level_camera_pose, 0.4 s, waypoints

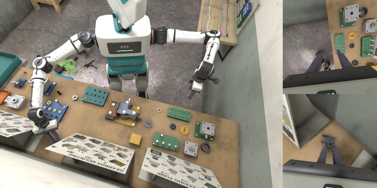R -537 1072 210, 15 90 -40, -94 0 -34, 20. L 332 877 481, 0 100 1, -26 1 -96, 60. Base. Camera 1090, 2 88 47, 100 -2 0
R366768303515590460406500466020 L583719370500600501474501404060 B500500500

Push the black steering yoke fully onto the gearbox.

R366765303515590460406500466000
